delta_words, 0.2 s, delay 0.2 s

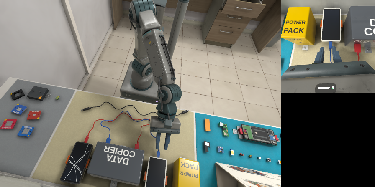R 123 627 175, -4 78 -63, -100 0 6, 23. Base. Camera 700, 5 82 57, 100 -6 0

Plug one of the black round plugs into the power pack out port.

R right 14 up 6 away 25 tipaway 1 ccw 14 B500500500
